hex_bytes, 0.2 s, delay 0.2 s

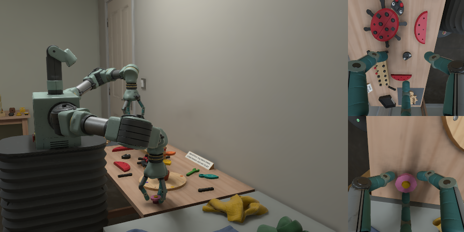R -70 524 1160, 0 100 0, 99 0 14, 50, tips 0 -33 146, 29 16 146, -29 16 147. L -229 283 1669, 0 100 0, -53 0 -85, 81, tips 0 48 147, 42 -24 146, -42 -24 147. Base. Camera 549, 0 17 99, 100 -1 0

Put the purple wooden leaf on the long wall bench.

8077FC808800800800A488008008008008008008008008008008008008008008006DF800800800800800800800800800800800800
